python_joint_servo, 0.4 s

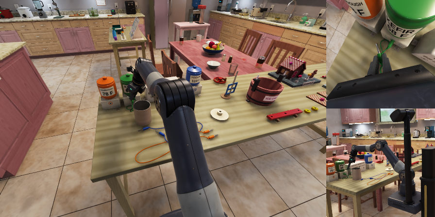R joints -6 50 42 19 70 -46, 713 141 118, 27 34 -90, 75 -66 -2, 13. Torso joints 393. Base. Head -14 40. Camera 24 133 588, 74 -19 -64, -24 -97 0
arm.servo_j([-0.109, 0.876, 0.733, 0.332, 1.225, -0.804])
arm.gripper.move(0.013)
torso.move(0.393)
base.move(0.000, 0.000, 0.000)
head.move(-0.247, 0.694)

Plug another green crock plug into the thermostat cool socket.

arm.servo_j([-0.062, 0.840, 0.775, 0.287, 1.158, -0.545])
arm.gripper.move(0.009)
head.move(-0.249, 0.694)
